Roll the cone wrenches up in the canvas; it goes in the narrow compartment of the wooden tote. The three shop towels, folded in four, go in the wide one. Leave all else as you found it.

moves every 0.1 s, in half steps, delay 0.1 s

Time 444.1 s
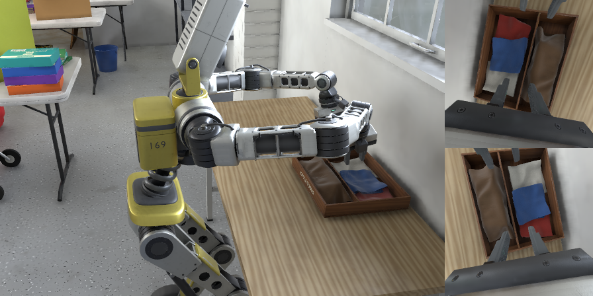C527 R608676565514593534596479517040e564616485 L602676600524595480404521483040e527635649

R471498488496500501509 L470500511499500504509
R444498473493502504518 L439498525500500508518
R430496469492502507500e487474464 L424496532502500508500e458494553
R432496469492500507508 L425496529502500508508
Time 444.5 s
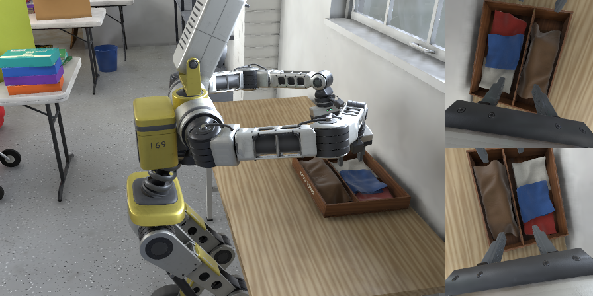C527 R600676562513594531597482516058e562613479 L594676604521596480403518483058e522635656

R432496469492500507500 L427498529502500508500
R431498467492500507509 L427498529503500510509
R432498469492500507500 L427496529503500510500
R432498469492500507509 L428498531502500508509
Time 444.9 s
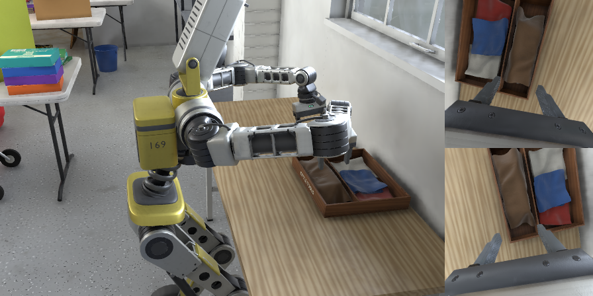C527 R585675555508596525598487517075e559609472 L578675610516597482402513484075e512634665

R430496471492502507500 L427498529500500508500
R432496469492502507509e485482479 L425498529501500510509
R432496469492500507500 L427496529503500510500
R432498469492500507508 L428496531502500508508
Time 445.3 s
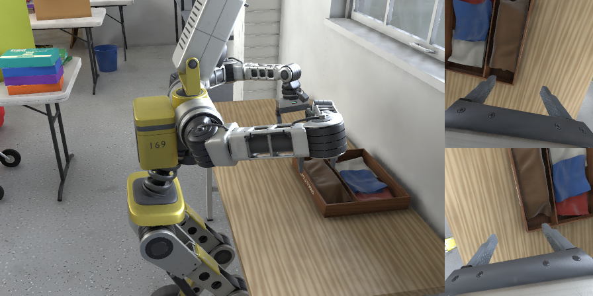C527 R570675548505598519598492517093e556606467 L562675616510598484402508484093e501634672

R432498469491500505500 L427498529502500508500
R432496471491500505509 L427498529502500508509
R432496471492500507500 L427498529503500510500
R437498471492500507500 L433498527502500508500
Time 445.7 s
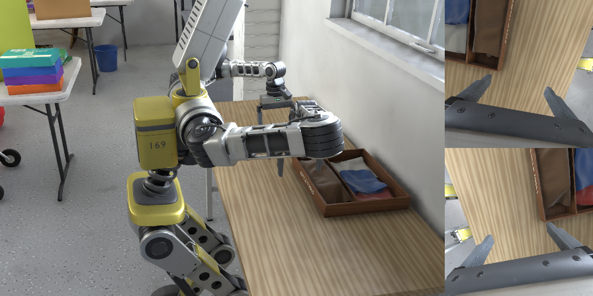C527 R556674542501599513599497517110e554605464 L547674623506599485401503483110e488633677

R459500481e492490494 L457498517502500506500
Le489492504
R500500500 L500500500
hold
